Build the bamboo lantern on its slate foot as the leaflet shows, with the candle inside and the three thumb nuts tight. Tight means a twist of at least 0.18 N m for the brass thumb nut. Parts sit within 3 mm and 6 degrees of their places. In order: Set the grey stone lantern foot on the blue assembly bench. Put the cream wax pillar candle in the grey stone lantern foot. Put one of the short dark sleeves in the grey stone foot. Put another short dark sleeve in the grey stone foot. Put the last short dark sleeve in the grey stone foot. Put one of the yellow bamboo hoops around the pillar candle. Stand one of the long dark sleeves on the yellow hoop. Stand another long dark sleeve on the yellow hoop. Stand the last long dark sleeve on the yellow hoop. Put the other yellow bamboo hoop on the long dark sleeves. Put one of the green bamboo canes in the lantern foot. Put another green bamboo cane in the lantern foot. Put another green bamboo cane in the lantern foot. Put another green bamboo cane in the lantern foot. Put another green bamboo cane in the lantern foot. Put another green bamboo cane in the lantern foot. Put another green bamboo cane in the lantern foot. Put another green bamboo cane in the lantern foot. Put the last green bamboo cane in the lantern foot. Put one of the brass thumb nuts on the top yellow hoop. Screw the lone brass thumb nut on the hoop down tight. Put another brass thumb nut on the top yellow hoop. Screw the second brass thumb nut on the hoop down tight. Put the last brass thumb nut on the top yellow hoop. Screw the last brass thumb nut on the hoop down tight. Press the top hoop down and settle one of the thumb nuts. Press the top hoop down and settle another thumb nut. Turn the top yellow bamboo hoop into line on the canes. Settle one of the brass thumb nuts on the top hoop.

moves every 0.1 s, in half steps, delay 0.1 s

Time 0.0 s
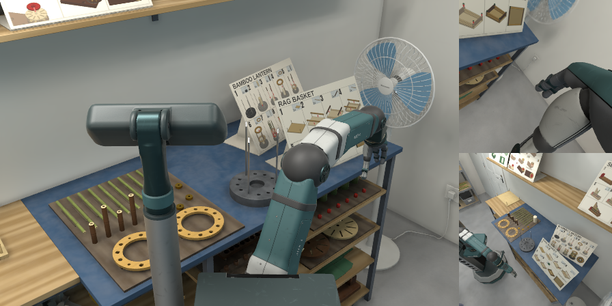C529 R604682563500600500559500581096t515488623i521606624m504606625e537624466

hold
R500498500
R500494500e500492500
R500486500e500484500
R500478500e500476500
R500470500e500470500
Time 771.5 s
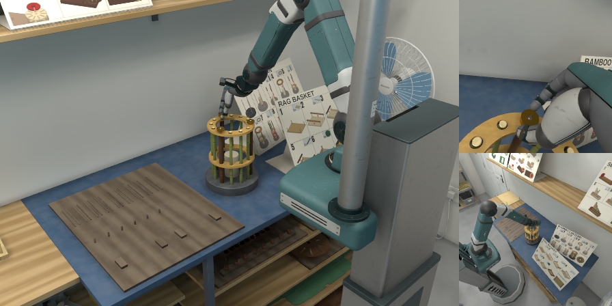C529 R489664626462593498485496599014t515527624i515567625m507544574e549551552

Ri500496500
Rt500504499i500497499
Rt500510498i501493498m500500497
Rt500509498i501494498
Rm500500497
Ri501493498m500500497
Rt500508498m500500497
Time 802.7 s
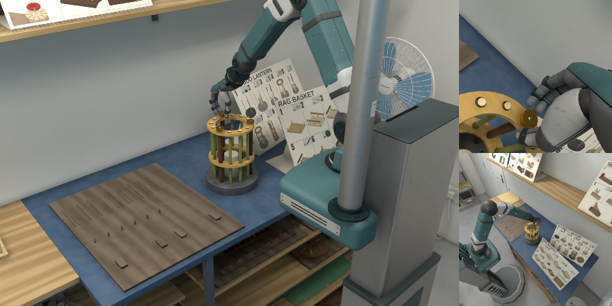C529 R489664627504600504436500576032t515523624i524570625m506570625e547552552

R498504498510480490500
R498502498506486494500
R498502498504492496500
R500500500502496498500
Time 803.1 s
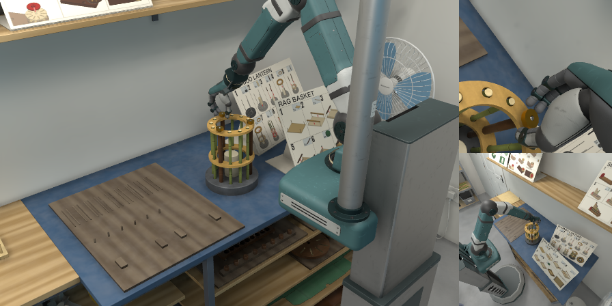C529 R489664627510599511426500567032t515523624i524570625m506570625e546552552

R500500500
hold
Rt500503500i500495500m500496500
hold
Rt500503500i500495500m500496500
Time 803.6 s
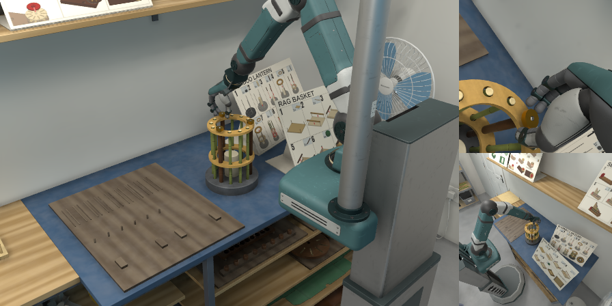C529 R489664627510599512425500567031t515524624i524569625m506570625e546552552

Rt500503500i500495500m500496500
Ri500495500m500496500
Rt500503501i500500499m500496501
Rt500500501i500501499m500501500
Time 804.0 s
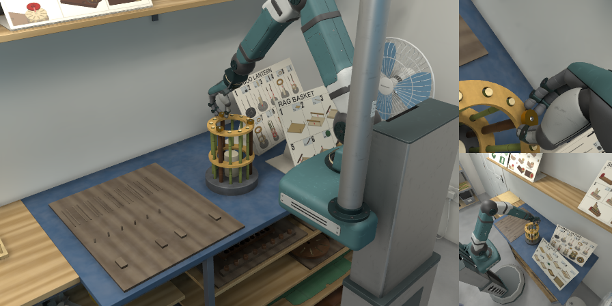C529 R489664627510599512425500567023t516527624i524565626m506565625e546552552

Rt501512497i499491498m500494498
Rt502526491i498484496m499487494
Rt504535483i497478492m499482491
Rt503534484
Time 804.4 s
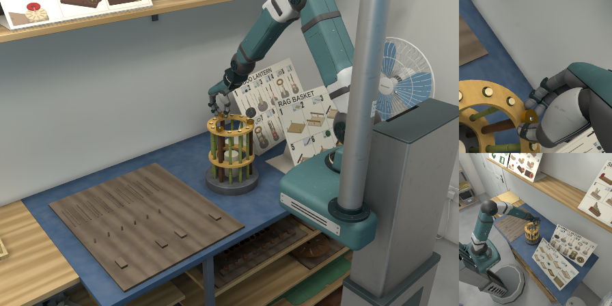C529 R489664627510599512425500567019t516529624i524565626m507564625e546552552

Rt503535484i496476491m499482492
hold
Rm499483493
hold
hold
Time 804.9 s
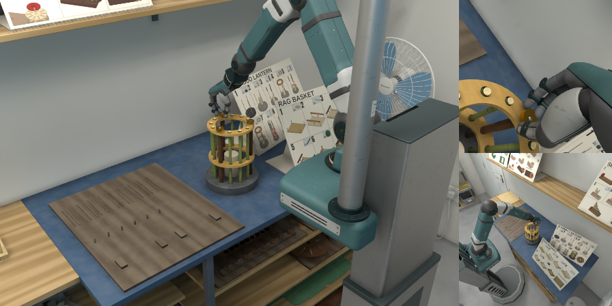C529 R489664627510599512426499567018t517530624i526564626m506561625e546552552

R498502496496504500500
R498502498492510504500
R498502498490514506500
R498502498490518508500
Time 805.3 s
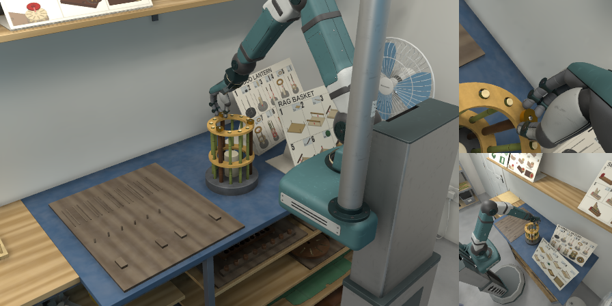C529 R489664627508599508430499571018t517530624i526564626m507562625e546552552

R500502498490520510500
R500500498490520510500
R498500498490520510500
R498500498491522512500
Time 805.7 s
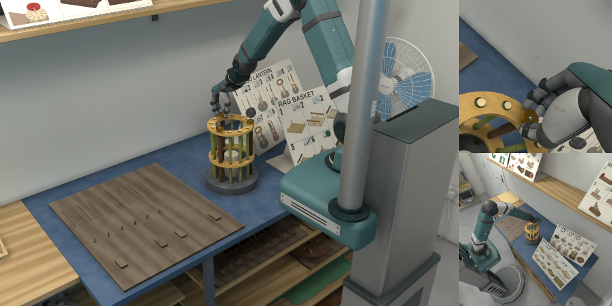C529 R489664627501600501441500580017t514530624i526562626m507562625e547552552

R500502500491522512500t507535483i495483492
R500502500491520512500
R500502500493520512500
R500502500493520514500t511535484m498481491
